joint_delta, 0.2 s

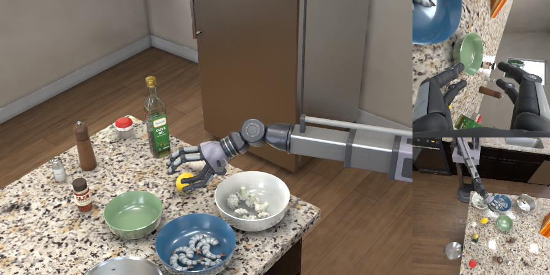R joints -22 91 128 45 -39 -52, 838 429 156, 56 70 -44, 28 34 90, 60, tips 19 -38 147, 18 38 146, -18 38 146, -18 -38 146. Torso joints 849. Camera -119 1272 1177, 58 -58 -58, -74 -67 -6

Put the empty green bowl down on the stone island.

done
